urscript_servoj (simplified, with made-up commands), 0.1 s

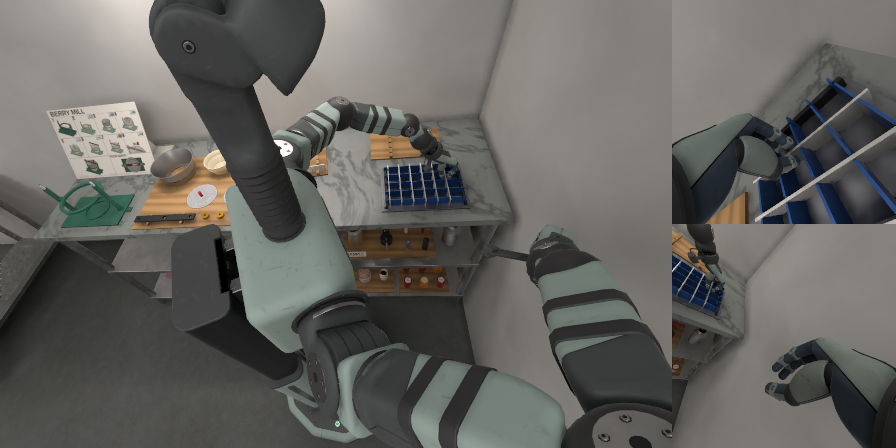R joints 153 36 28 128 18 8 -40, 482 -134 302, 15 9 -99, 85 49 17, 14, tips 13 26 105, 20 53 106, 5 52 106, -9 34 55. L joints 74 49 81 67 29 2 -87, 613 325 35, 1 -2 -100, -97 25 -1, 1, tips 12 -31 104, 20 -44 106, 5 -46 105, -8 -34 53. Torso joints 829. Base. Camera 85 -301 862, 9 58 -81, 93 -34 -13
right: servoj([2.6631, 0.6334, 0.4847, 2.2354, 0.3208, 0.1376, -0.6912])
right: rq_move(211)
right: set_thumb([0.013, 0.026, 0.105])
right: set_index([0.020, 0.053, 0.106])
right: set_middle([0.005, 0.052, 0.106])
right: set_ring([-0.009, 0.034, 0.055])
left: servoj([1.2917, 0.8608, 1.4136, 1.1664, 0.4986, 0.0412, -1.5243])
left: rq_move(252)
left: set_thumb([0.012, -0.031, 0.104])
left: set_index([0.020, -0.044, 0.106])
left: set_middle([0.005, -0.046, 0.105])
left: set_ring([-0.008, -0.034, 0.053])
set_torso([0.829])
set_base([0.000, 0.000, 0.0000])

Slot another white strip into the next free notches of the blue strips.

right: rq_move(210)
right: set_thumb([0.012, 0.026, 0.105])
right: set_middle([0.005, 0.052, 0.105])
left: servoj([1.2956, 0.8641, 1.4131, 1.1708, 0.5023, 0.0413, -1.5233])
left: rq_move(245)
left: set_thumb([0.012, -0.030, 0.104])
left: set_index([0.020, -0.045, 0.105])
left: set_middle([0.005, -0.047, 0.105])
